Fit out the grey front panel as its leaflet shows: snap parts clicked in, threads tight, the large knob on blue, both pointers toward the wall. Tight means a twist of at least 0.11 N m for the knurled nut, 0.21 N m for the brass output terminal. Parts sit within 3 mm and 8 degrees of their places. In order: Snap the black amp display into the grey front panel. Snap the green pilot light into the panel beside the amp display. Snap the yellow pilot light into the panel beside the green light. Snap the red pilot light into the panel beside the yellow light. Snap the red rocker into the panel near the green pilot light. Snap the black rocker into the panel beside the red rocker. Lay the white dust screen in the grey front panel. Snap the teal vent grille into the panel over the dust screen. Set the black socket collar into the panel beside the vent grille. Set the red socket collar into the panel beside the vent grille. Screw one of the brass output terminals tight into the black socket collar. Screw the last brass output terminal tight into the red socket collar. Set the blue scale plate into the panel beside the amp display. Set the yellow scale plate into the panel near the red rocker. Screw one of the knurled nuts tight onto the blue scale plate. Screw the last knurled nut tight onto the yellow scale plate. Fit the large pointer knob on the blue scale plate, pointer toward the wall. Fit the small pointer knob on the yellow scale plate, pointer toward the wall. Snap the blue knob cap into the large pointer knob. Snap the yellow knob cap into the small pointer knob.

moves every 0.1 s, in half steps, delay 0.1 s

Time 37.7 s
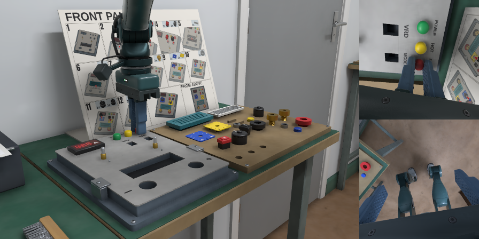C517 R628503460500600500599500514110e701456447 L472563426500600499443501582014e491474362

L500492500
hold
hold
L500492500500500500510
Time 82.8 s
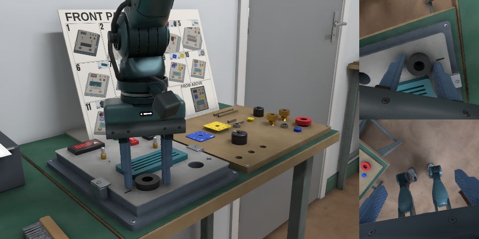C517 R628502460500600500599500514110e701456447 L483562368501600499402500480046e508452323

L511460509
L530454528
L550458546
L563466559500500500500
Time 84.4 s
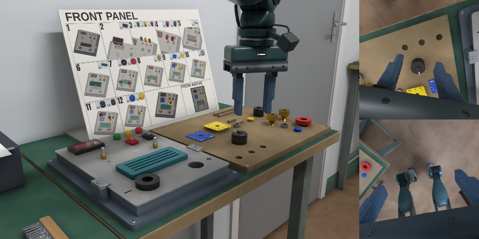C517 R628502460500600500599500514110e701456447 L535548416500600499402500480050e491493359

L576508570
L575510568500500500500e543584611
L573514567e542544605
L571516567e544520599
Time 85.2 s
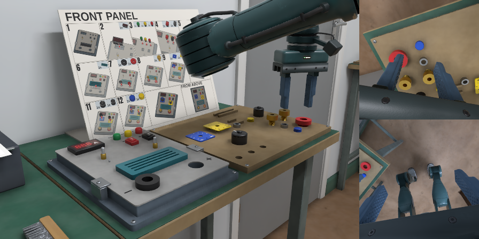C517 R628503460501600500599499514110e701456447 L567555446500600499402499480050e511515402

L524528522
L511518509
hold
hold
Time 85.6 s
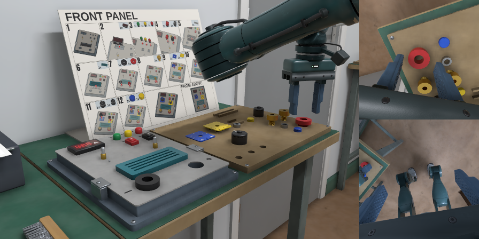C517 R628502460500600500599500514110e701456446 L572560450500600499402500480050e514517404

hold
L500510500
L500522500
L500524500
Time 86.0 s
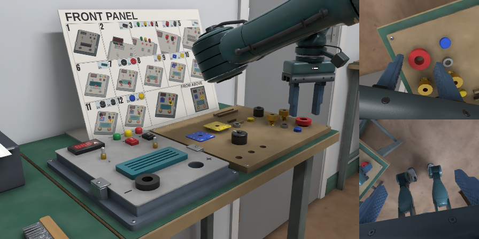C517 R628502460500600500599500514110e701456446 L572562450500600499402500480050e514518404

L500520500
L500512500
L500506500
hold
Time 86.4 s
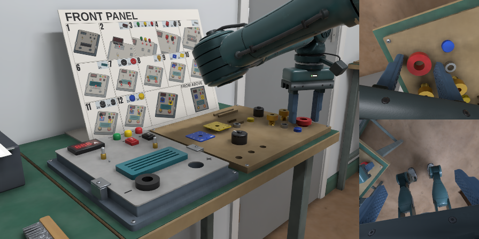C517 R628502460500600500599500514110e701456446 L572565450500600499402500480050e514519403

hold
L500500500500498500460
L500500500500498500460
L500500500500500500460
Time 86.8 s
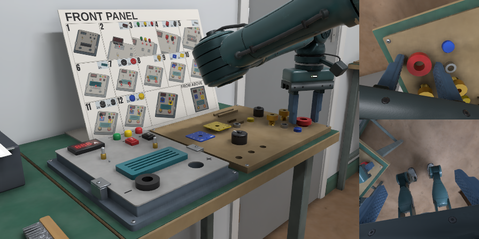C517 R628502460500600500599500514110e701456447 L572565450500600499402500479040e514519403

L500500500500500500461
hold
hold
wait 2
L489484489500498500500
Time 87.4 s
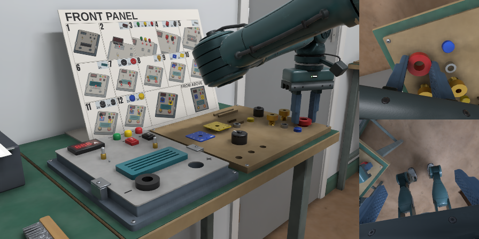C517 R628502460500600500599500514110e701456447 L572565450500600499402500479034e514520403

L474468476500494500500
L455466457500488500500
L439474440500484500500
L429480431500480500500
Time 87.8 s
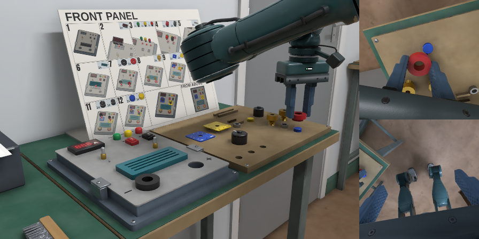C517 R628502460500600500599500514110e701456447 L562559441500600500404500471034e505515394

L426482429498480500500
L429486431498480500500
L429490431500480500500
L427492431500480500500
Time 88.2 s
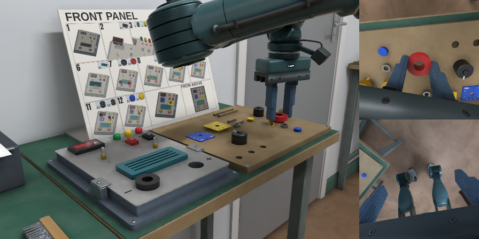C517 R628503460500600500599500514110e701456447 L546556426500600500410500456034e494503372

L426494429498480500500
L426494429498480500500
L427496431500480500500
L427498431500480500500
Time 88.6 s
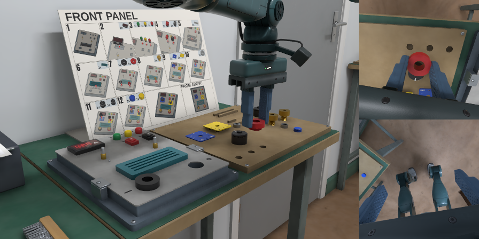C517 R628502460500600500599500514110e701456447 L530555411500600500418500443034e492479349

L425498432500480500500e534400421
L424502430500480500500
L427504431500480500500
L431508435498480500500
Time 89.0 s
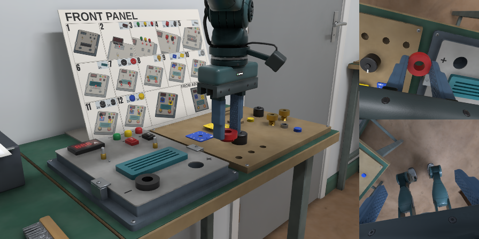C517 R628502460500600500599500514110e701456447 L513555396501600500427501431034e500459333

L435514441498482502500
L452518455500488502500
L472518472500494500500
L487512487
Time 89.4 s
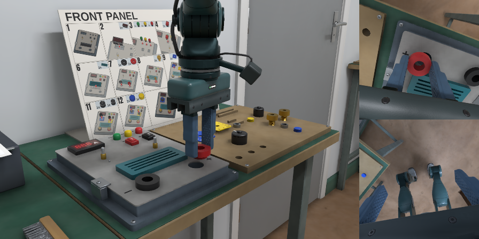C517 R628502460500600500599500514110e701456447 L503559386500600500434500424034e504454329

L496504496500498500500
hold
hold
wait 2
L502500502
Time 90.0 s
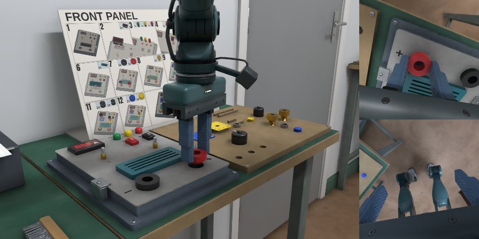C517 R628502460500600500599500514110e701456447 L502559385500600500435500424034e504454329

hold
L500500502
hold
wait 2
L500506500
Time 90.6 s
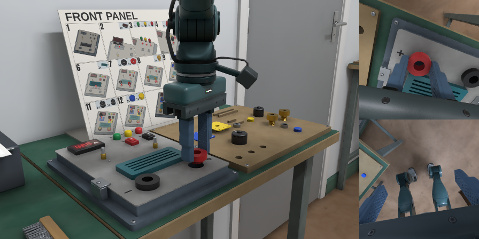C517 R628502460500600500599500514110e701456447 L502559385500600500435500424034e504454329

L500510500
L500514500
L500516500
L500512500
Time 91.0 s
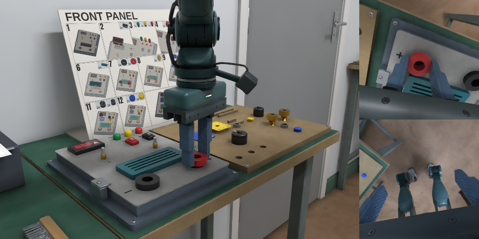C517 R628502460500600500599500514110e701456447 L502562385501600500435500424034e503456330

hold
L500502500500502500500
hold
hold
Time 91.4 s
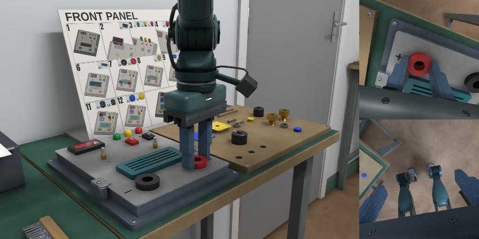C517 R628502460500600500599500514110e701456447 L502562385500600499435500424034e503456331

L498502498500500500512
hold
hold
hold
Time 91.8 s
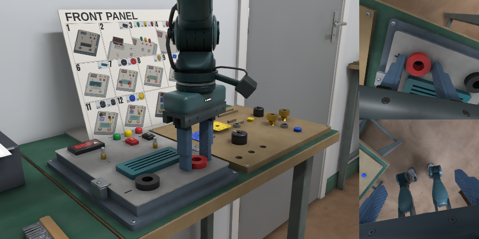C517 R628502460500600500599500514110e701456447 L502563385501600499435500424046e502456331

hold
hold
L502478504500498500494
L509456509500496500500
L524446530500488500500
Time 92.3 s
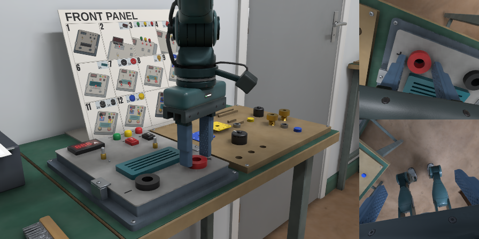C517 R628502460500600500599500514110e701456447 L503558386500600499436500423040e504454329

L542448551500480500500e490514505
L553460566500476500500
L558472574500472500500
L562482578500470500500
